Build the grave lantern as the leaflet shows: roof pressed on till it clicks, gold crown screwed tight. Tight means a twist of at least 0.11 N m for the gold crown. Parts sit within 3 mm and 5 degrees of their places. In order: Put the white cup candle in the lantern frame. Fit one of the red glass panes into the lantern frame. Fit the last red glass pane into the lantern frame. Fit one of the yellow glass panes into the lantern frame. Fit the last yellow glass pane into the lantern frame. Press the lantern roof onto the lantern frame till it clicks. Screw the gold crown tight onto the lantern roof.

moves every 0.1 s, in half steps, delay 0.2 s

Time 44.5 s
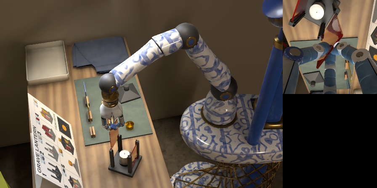C547 R469831515501600500407501536000t500491646i504503646m495503646e538741550

hold
R502518501t500529479i467480465m533480465
R502538501t500524485i472483474m528483475
R501556498t500519489i477486481m523486482
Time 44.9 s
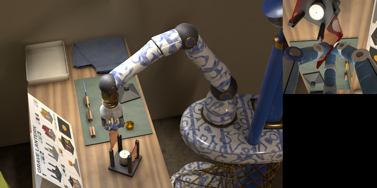C547 R469832515501600500407501536000t500491646i504503646m495503646e538741550

R501566498t500516491i481488485m519488485
R500572500t500514493i483490488m517490488
R502570501t500513493i485491489m515491489
R503560499t500512494i486491490m514492490
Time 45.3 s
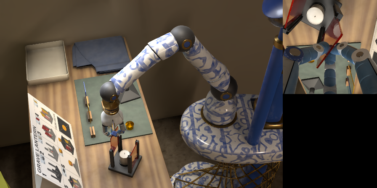C547 R470843515501600500407501536000t500490646i505503646m495503646e534744549

R501548498t500511494i487492491m513492491
R503534499t500510495i488492492m512492492
R503522499i489492492
Rm511493492
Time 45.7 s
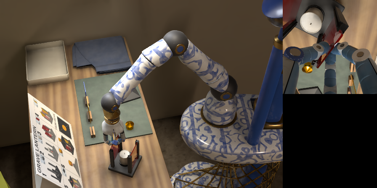C547 R470857515501600501407501536000t500490646i505504646m494504646e529748548

Rm511493493
Rt500509496i489492493
Rm510493493
R500502500t500507497i492494495m508494495
R500500500t500502499i497498499m503498499
Rt500499500i501500500m499500500
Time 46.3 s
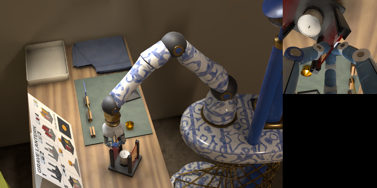C547 R470860515501600500407500536000t500490646i505505646m494505646e528749547

R501498498t500499500i501500500m499501500
R501494498t500498499i502501499m499501499
R502476501t500498499i502501499m498501499
R501454503500498500500t500494499i506503499m494502499
R499432506502490504500t500489501i513506500m488505500
R497424517504482509500t500488501i514506500m486506501
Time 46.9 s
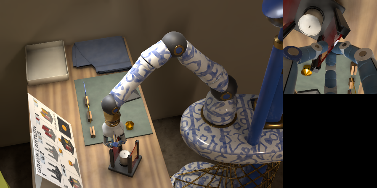C547 R470858515501600500407501536006t500488646i508507647m492507646e529748548

R489448549504476512500i510504501m490505501
R482480580506472513500
R479496597509470512500t500499500m499501500
R478498599509470512500
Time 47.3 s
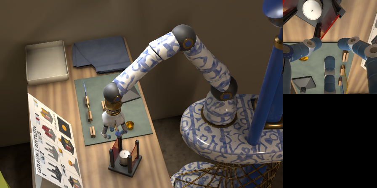C547 R468844520494600502403494525032t500476647i520512646m480512647e537742550

R480500600508470514500e516490543
R479500601508470514500
R480504600508472514500
R480508595508472514500
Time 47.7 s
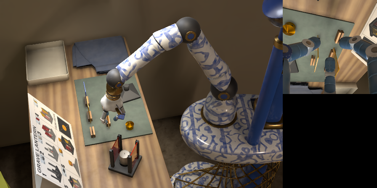C547 R463844541483598505401483502034t500475647i522513647m478513647e541739559

R481512586506474513500
R483518574504478512500
R489522549505486508500
R495522523502492504500
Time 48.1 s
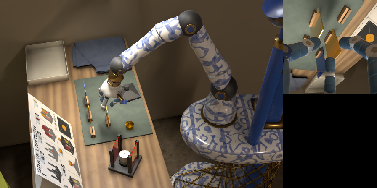C547 R458846562472596504406473480034t500475647i522513647m478513647e543739567

R499514506
hold
hold
hold
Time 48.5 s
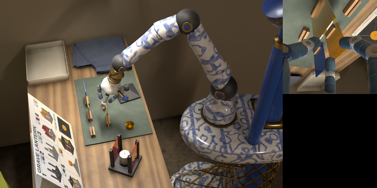C547 R456850569468595504408470473034t500475647i522513647m478513647e541740571

R500504500499500495500
R499508502498502487500
R497514501498504480500
R498516499497504475500
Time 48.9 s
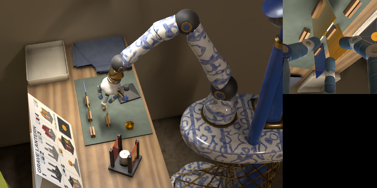C547 R456850569469595503408471473034t500475647i522513647m478513647e541741571

R500518500496504472500
R499520502496504472500
R497526501497502477500
R497530501498502485500
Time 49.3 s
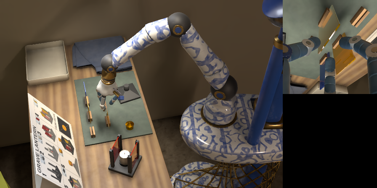C547 R456854568487599501404487476034t500475647i522513647m478513647e534746574

R500528500
R500524500499500497500
R500514500
hold
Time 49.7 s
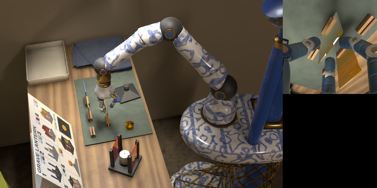C547 R456860568499600500403499478034t500475647i522513647m478513647e527753575

hold
hold
Rt500503500i497498500m502498500
Rt500506500i495497500m504497500
Rm504497500
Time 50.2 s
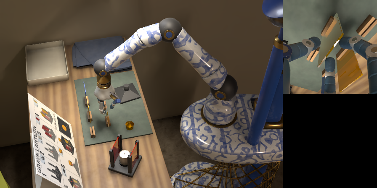C547 R456861568499600500403499477034t500475647i522513647m478513647e526754576

Rt500506500i495497500m504497500
Rt500506500i495497500m505498500
Rt500506500i495497500m505498500
Rt500506500i495497500m505498500
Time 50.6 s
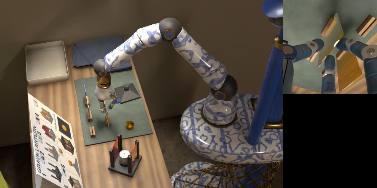C547 R456861568499600500403499477022t500482647i516509647m483510647e526754576

Rt500506500i495497500m505497500
Rt500506500i495497500m505497500
Rt500506500i494497500m505497500
Rt500500499i494496499m505497499
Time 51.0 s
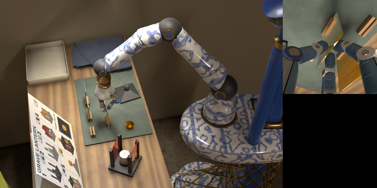C547 R456861568499600500403499477009t500489647i511506647m488507647e526754576

Rt500503499i497497498m502498499
R500496500t500516491i483488487m517489488
R502480501t500528481i471482473m528482475
R502458501t500535473i464477461m535478463
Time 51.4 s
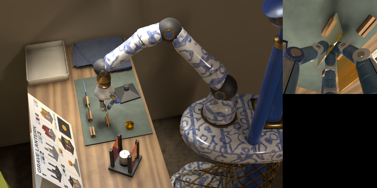C547 R456861568499600500403499477004t500490648i507505648m492506647e526754576

R502438497500496500500t500533474i466477463m533478465
R505424491500488500500t500532475m532478466e531474500
R509416485500478500500m533479465
R512412479501470498500
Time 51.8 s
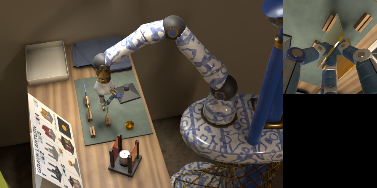C547 R457851568499600500403499475000t500493646i505505646m495505645e529750575

R515414472501466498500
R519424465499464497500
R526438457499464497500i465478462
R530452446501464498500
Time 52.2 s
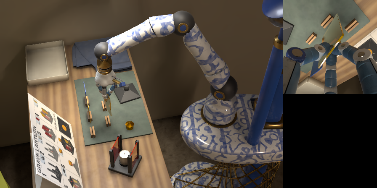C547 R460833563499600500411499454000t500493646i505505646m495505645e537744573

R536470433501464498500t500531476
R540484426499466497500
R543494421499466497500
R545498417499464497500
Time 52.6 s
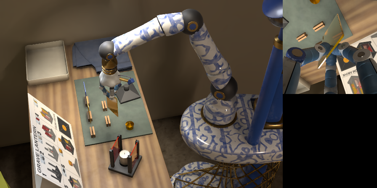C547 R467824550499600500427499432000t500493646i505505646m495505645e544739569

R547500414499464497500
R547500418498466499500
R543500425498468499500
R535502437498472499500
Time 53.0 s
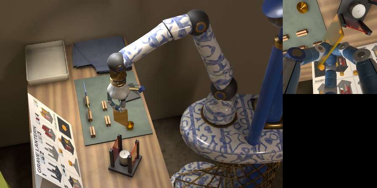C547 R477823532501600500448500415000t500493646i505505646m495505645e549735563

R521512457500482500500
R511520478500492500500
R505514491
hold
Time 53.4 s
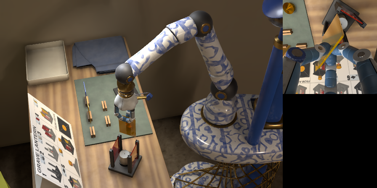C547 R484825521500600500463500407000t500493646i505505646m495505645e551734559

hold
hold
hold
R499504502500498500500e490504508
R497508501
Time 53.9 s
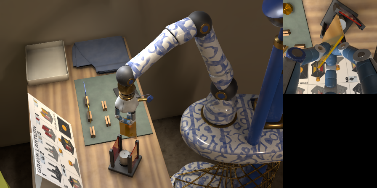C547 R484826520500600499463499407000t500493646i505505646m495505645e551734559

R497510501
R499510502
R499508502
R500508500
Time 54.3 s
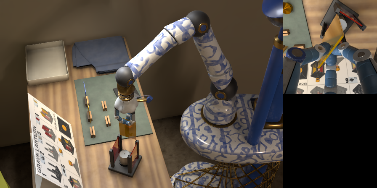C547 R484828520501600499464500407000t500493646i505505646m495505645e549735561

R500510500
R500510500
R500510500
hold
